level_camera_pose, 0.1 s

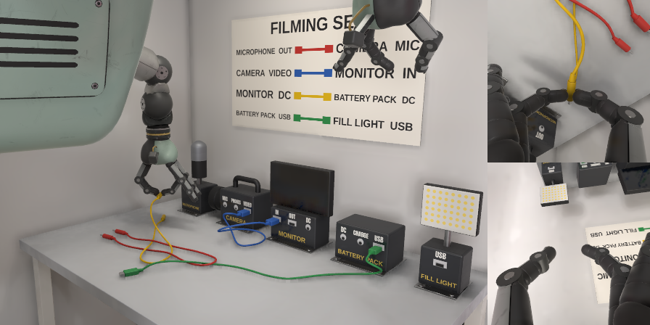R 243 -15 706, 45 73 52, -72 -4 69, 34, tips 0 -27 145, 23 100 132, 0 25 147, -23 103 129. L -211 307 1115, 1 100 2, -100 1 6, 5, tips 0 14 129, 23 -89 140, 0 -8 130, -23 -90 139. Base. Camera 395, 0 20 98, 100 0 0
R561496426545573552428496569034t500500500i500500500m500500500r500500500 L447577529501600502400501506005t500500500i500500500m500500500r500500500 B500500500

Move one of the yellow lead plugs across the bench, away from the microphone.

R561496427545573552428496569035t500499500i500504496r500500499 L443570520500600501401500488000t500489493i500504502m500515490r500501501
